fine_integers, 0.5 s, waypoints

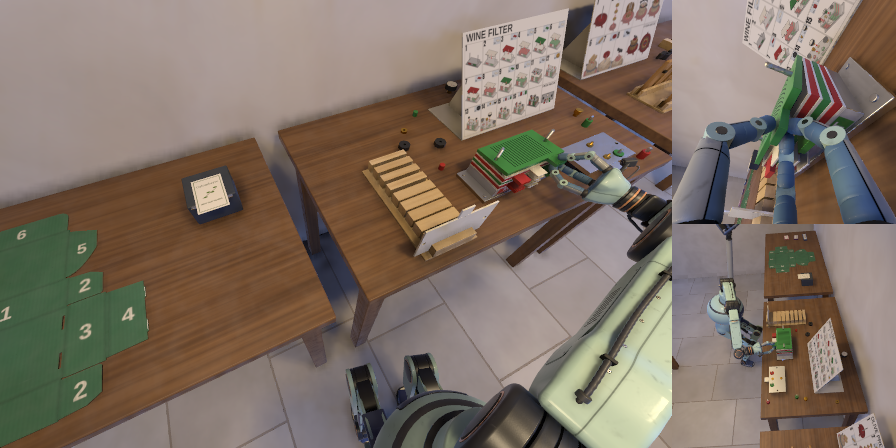R 477 -473 93, 86 52 -4, -11 11 -99, 11, tips 0 -19 145, 9 6 147, -7 8 146. Base. Head -10 56. Camera 49 198 611, 55 -10 -83, -17 -98 0
47687,-47324,9306,-13701,9196,-6731,1070,0,-1876,14526,910,575,14659,-719,770,14558,0,0,0,-1752,9791

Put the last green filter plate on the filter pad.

44919,-48002,9199,-14444,8345,-7733,885,0,-1433,14507,899,552,14695,-819,770,14558,7,-14,0,-1750,9791
